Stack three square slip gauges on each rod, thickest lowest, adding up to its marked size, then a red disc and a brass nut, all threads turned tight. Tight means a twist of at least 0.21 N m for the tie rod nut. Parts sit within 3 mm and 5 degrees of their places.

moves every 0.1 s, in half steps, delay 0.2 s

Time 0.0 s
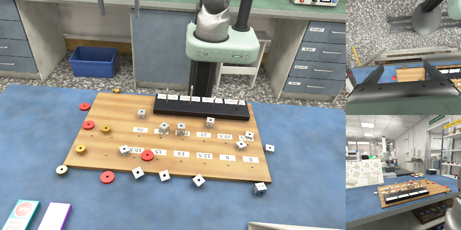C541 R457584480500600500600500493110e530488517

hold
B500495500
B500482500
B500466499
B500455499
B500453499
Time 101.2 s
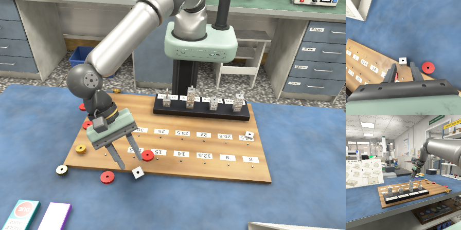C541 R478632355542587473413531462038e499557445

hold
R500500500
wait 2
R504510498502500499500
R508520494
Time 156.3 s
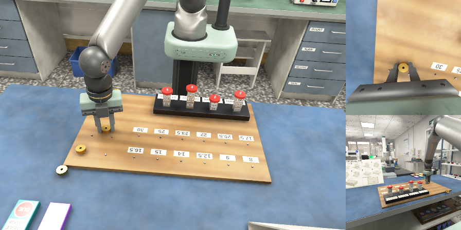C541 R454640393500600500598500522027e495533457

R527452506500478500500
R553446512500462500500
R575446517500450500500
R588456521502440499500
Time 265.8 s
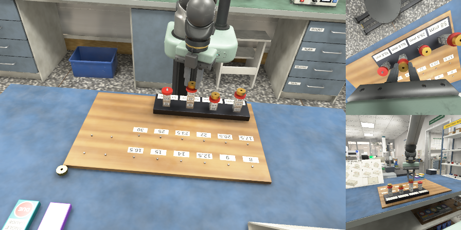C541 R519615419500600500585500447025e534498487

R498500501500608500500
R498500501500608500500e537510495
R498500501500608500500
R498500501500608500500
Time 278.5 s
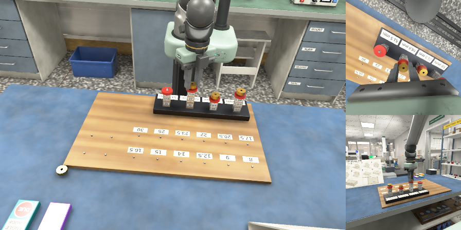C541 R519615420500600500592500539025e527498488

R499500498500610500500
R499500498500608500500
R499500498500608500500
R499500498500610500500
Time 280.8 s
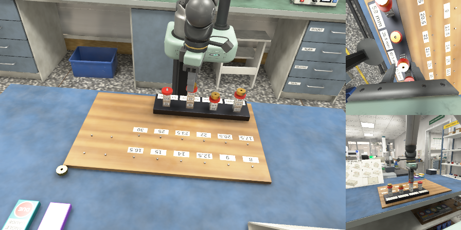C541 R519615419500600500473500404042e546501486

R500502500500552500500
R502502499500550500465
R500500500500532500500
hold
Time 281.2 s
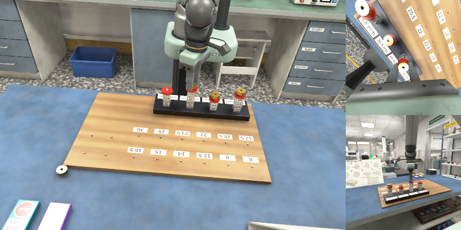C541 R519615420500600500443500418026e548502485

R500500500500502500500
hold
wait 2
R500500500500506500500
R500500500500512500500
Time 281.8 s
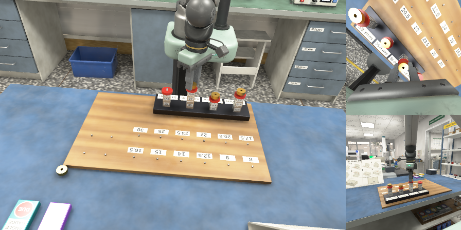C541 R519615419500600500436500423025e550503485

hold
hold
R498500501500504500516
hold
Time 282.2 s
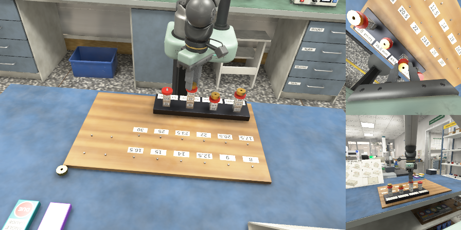C541 R519615419500600500433500426025e550503485

hold
hold
hold
hold
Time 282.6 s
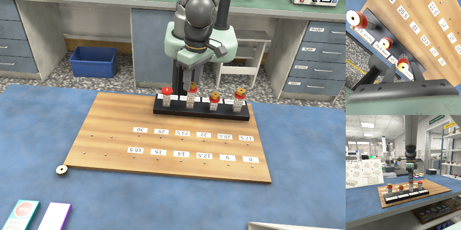C541 R519615419500600500432500427041e550503485

R499486498500498500500
R496470495500496500500
R478466484498488501500
R455472467496478502500
R431488452495468504500
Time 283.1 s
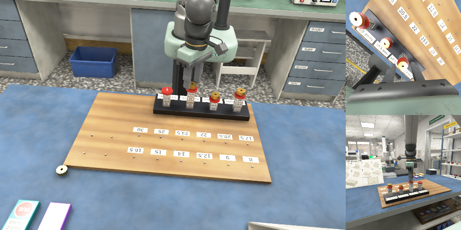C541 R518612419500600500433500426041e549502487

R416504443493458505500
R413516440494452507500
R412520438494450507500
R414522437492448508500
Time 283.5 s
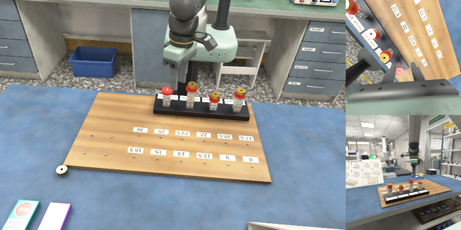C541 R505609409498600496452496412041e542504480

R412522438493444510500
R413520440494442511500
R412520438494442511500
R412520438493442514500
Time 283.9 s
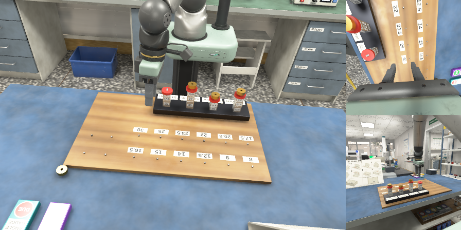C541 R485614396495599491491490401041e530512468

R413522440494442516500
R414522439496444515500
R412520438497444514500
R414522437498448516500
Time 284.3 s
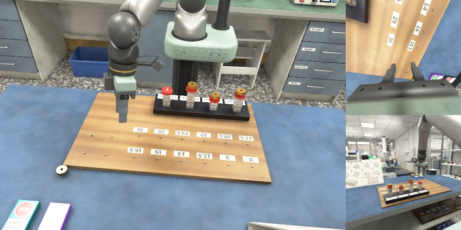C541 R466619382490598484536488407041e515521460

R414524439496450517500
R419530439497454514500
R422534442497460514500
R442542451499468512500
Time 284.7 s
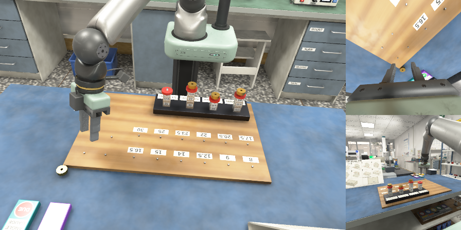C541 R446624368487597478571493430041e500536454

R461546465500478509500
R481538476498488505500
R493526488
R500512496
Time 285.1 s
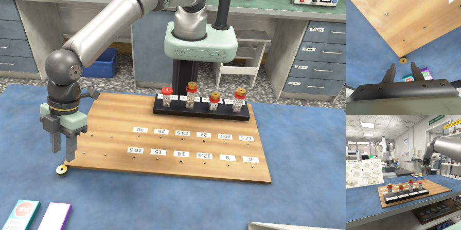C541 R433632358485595474586500449041e487558449

R501504497
hold
hold
R498508496500496500500
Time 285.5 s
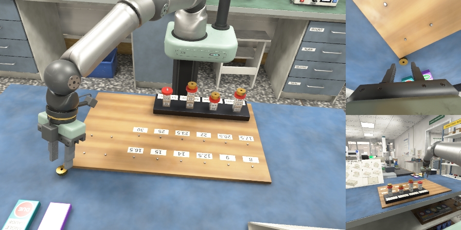C541 R432636357485595473587500451041e486562449

R498518495500494500500
R497528493500496500500
R496530491500496500500
R495526493
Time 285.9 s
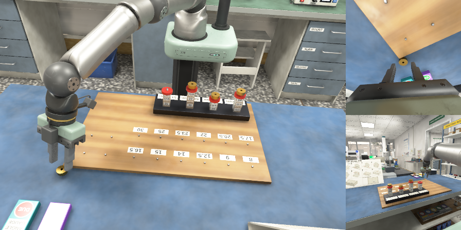C541 R431638356485595473588500453041e485565449

R496516495
R501506497
hold
hold
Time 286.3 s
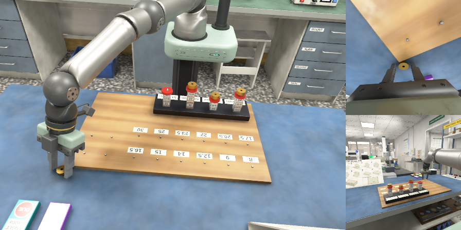C541 R431643354486595472589500454041e483573449

hold
R500500500500500500460
hold
hold
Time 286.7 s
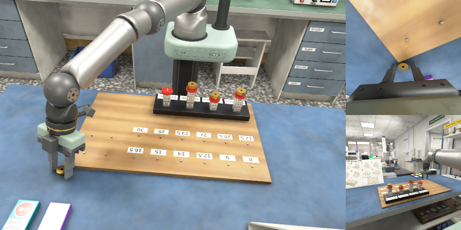C541 R431643354486595472589500454041e483573449

hold
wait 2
R500488500
R503474503
R515466515500498500500
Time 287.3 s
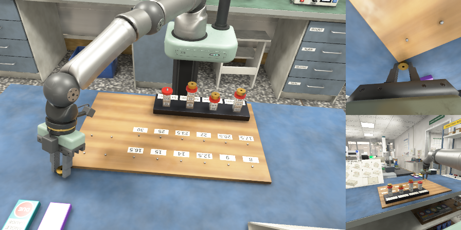C541 R431643354486595472589500454027e483573449

R529466527500496500500
R541464539502494499500
R556462554502492499500e551380521
R569460568502490499500
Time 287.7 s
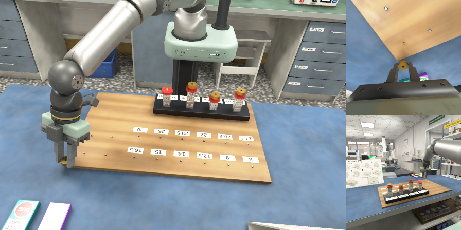C541 R435636359486595472590500456027e487559449

R576462574502488499500
R578466573502486499500
R578466573502486499500
R579464575502486499500
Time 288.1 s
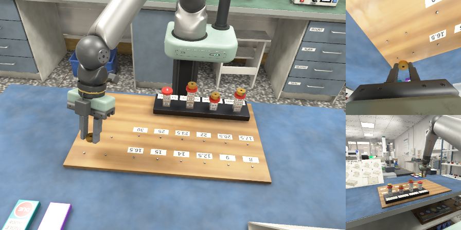C541 R450627373489595471593500464027e498532457

R576466574502486499500
R576466574502486499500
R576466574502486499500
R577466571502486499500
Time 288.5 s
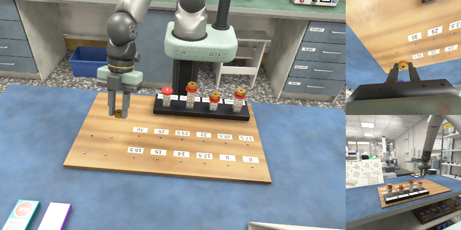C541 R467619389492595470597500474027e506513470

R577466571502486499500
R575466572502486499500
R572468571502488499500
R569476564502490499500
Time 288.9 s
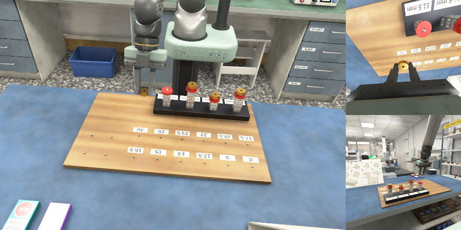C541 R485612405495595469599500485027e514499485

R556488552500494500500
R538500536500496500500
R519512518
R507518506
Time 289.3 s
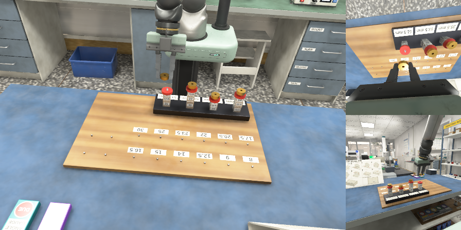C541 R498607418497595469600500491027e519492500

hold
hold
R500500500
hold
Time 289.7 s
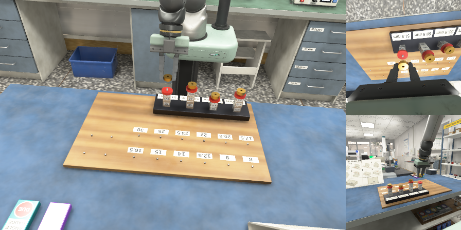C541 R500610420497595469600500492027e520491500

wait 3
R500510500
R498520501
R498524501
R500522500
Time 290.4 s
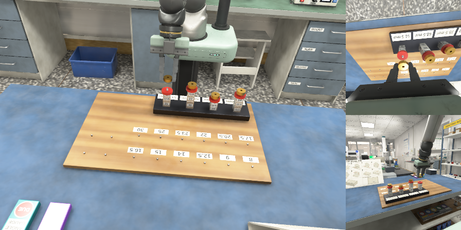C541 R500612420497595469600500492027e520492500

R502516499
R500512500
R500512500
R499514498
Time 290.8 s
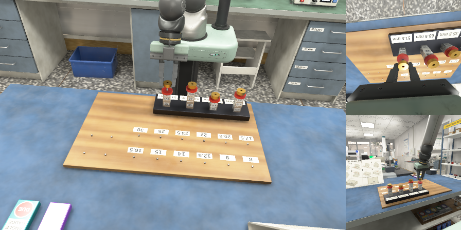C541 R500616420497595469600500492027e519493496

R500512500
hold
R500502500
hold
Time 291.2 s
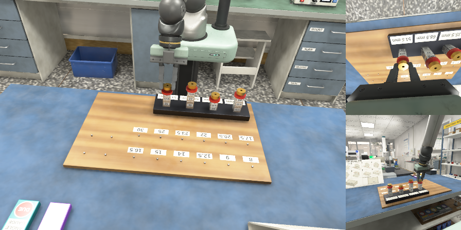C541 R500618419497595469600500492027e518494494

hold
R500504500500500500515
hold
hold
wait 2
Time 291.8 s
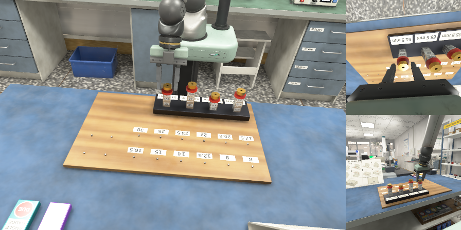C541 R500619419497595469600500492042e518494494

hold
R500484504500498500500
R500472509501490502500
R502478510506456513500
R502490505512420523500
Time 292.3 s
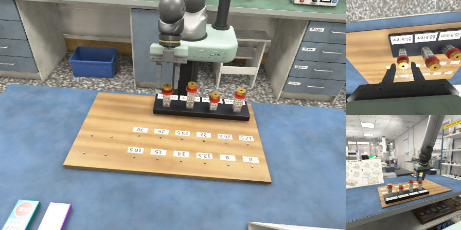C541 R500616420498595469600500494042e518494495

R500494504514404527500
R499494503513402525500
R500494500514400522500
R499496498513400520500
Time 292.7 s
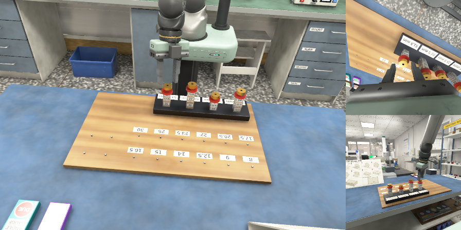C541 R500614422498597476584514552042e516493498

R499498498514400516500e484506489
R499500498513398514500
R501502497512398512500
R499502498513398510500
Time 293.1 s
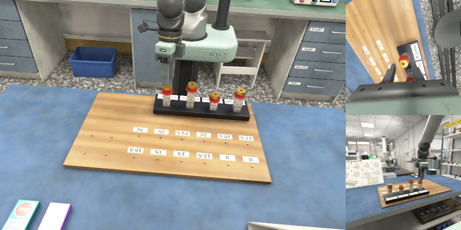C541 R500613421499599485522514596042e512494496

R499504498512398508500
R500508500511400506500
R501512502511410504500
R500516500509428500500
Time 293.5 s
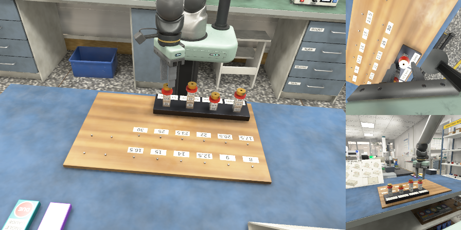C541 R500614421500600495446504584042e507496493

R500520500504458500500
R500520500
hold
R500504500
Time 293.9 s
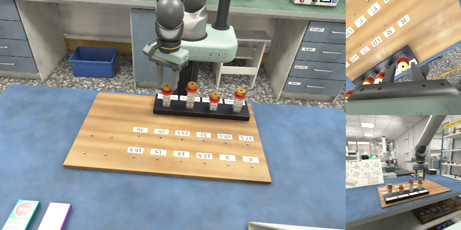C541 R500618421500600500415500553042e502499490

hold
hold
R500500500500500500460
R500500500500500500460
R500500500500500500460
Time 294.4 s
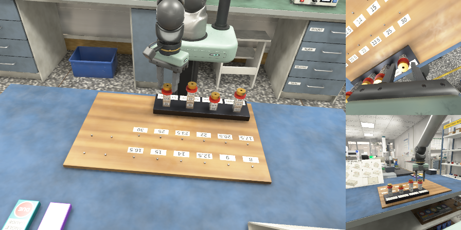C541 R500619421500600500415500553042e502500489

hold
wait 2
R500500500500518500500
R500500500500540500500
R500500500500570500500
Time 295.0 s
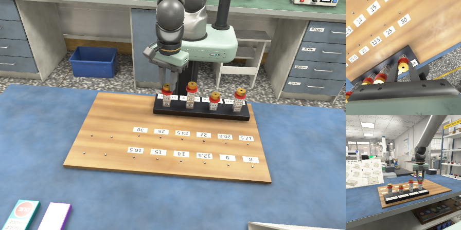C541 R500619421500600500415500553027e502500489

R500500500500594500500
R500500500500602500500
R498500501500604500500
R498500501500606500500
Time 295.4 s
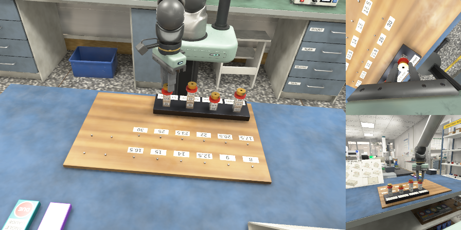C541 R500619421500600500452500587027e505499488

R498500501500606500500
R498500501500606500500
R498500501500606500500
R499500503500606500500
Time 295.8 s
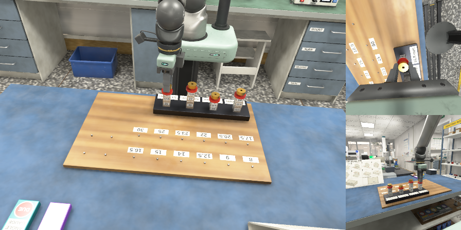C541 R500619421500600500529500596027e511499487

R499500503500606500500e534502494
R499500503502606499500
R499500503502604499500
R499500503500604500500
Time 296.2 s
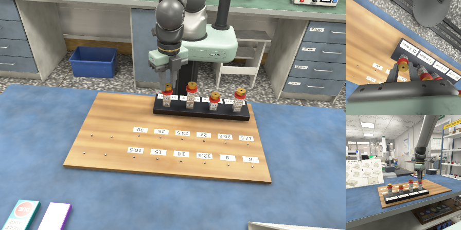C541 R500619421500600499590500544027e517499486

R499500503500606500500
R501500502502606499500
R501500502502606499500
R501500502500606500500
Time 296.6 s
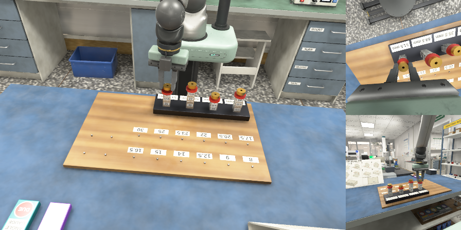C541 R500619421500600499594500466027e523499484

R501500502500606500500
R501500502502606499500
R501500502502606499500
R501500502500604500500
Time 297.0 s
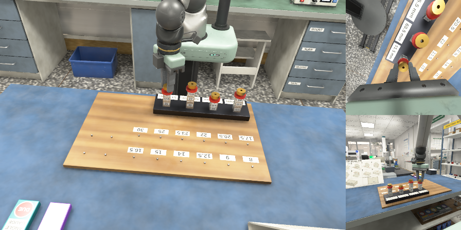C541 R500619421500600500540500408027e529501483

R501500502500604500500
R501500502500606500500e540514487
R500500500500606500500
R500500500500606500500
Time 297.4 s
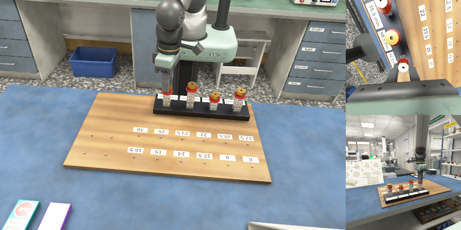C541 R500619421500600500462500408027e536503481

R500500500500600500500
R500500500500578500500
R500500500500552500500
R500500500500526500500
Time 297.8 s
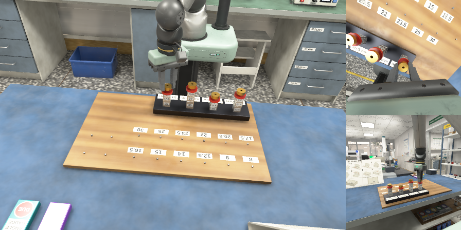C541 R500619421500600500407500463027e545506478

hold
hold
R500500500500496500510
R500500500500490500509
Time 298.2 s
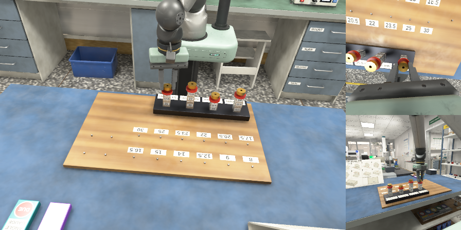C541 R500619421500600500401500487027e547507477

R500500500500478500500
R500500500500462500500
R500500500500434500500
R500500500500408500500
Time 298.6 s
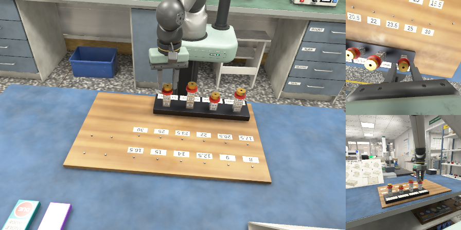C541 R500619421500600500402500478036e546507478

R500500500500398500500
R500500500500396500500
R500500500500398500500
R500500500500398500500
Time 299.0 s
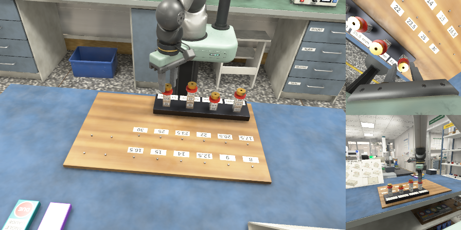C541 R500619421500600500434500425036e540504480

R500498500500396500500
R500500500500396500500
R500500500500398500500
R500500500500398500500
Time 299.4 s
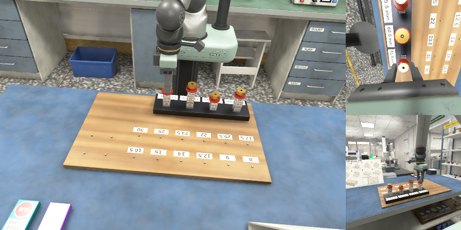C541 R500619421500600500508500400036e532501482

R500500500500396500500
R500500500500396500500
R500500500500398500500e481498506
R500500500500398500500
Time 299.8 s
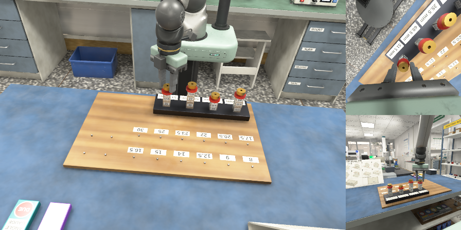C541 R500619421500600500576500435036e525500484

R500500500500396500500
R498500501500396500500
R500500500500398500500
R500500500500398500500
